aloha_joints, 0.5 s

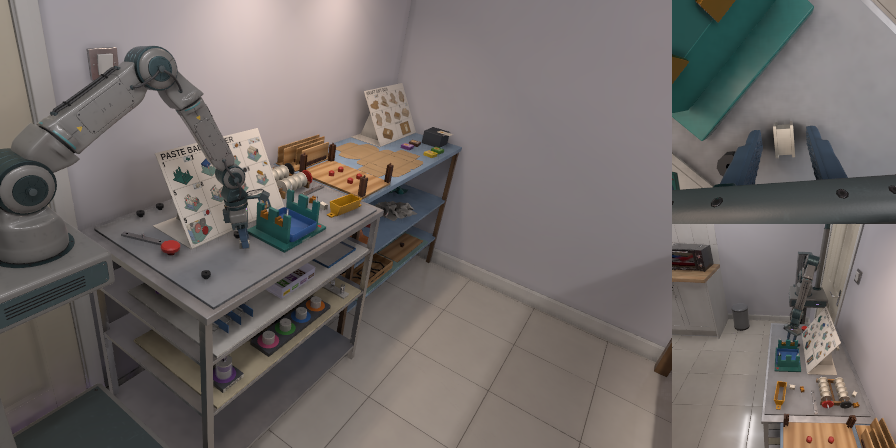R joints 1 52 -13 103 14 16 23, 593 -127 37, 16 -14 -98, -69 -72 0, 43. Torso joints 595. Base. Camera -294 -1007 804, 74 47 -48, 58 -81 12
[0.009, 0.912, -0.235, 1.792, 0.237, 0.281, 0.403, 0.39, 0.595, 0.000, 0.000, 0.000]

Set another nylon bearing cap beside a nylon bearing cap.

[-0.065, 0.782, -0.287, 1.728, 0.178, 0.505, 0.402, 0.39, 0.595, 0.000, 0.000, 0.000]
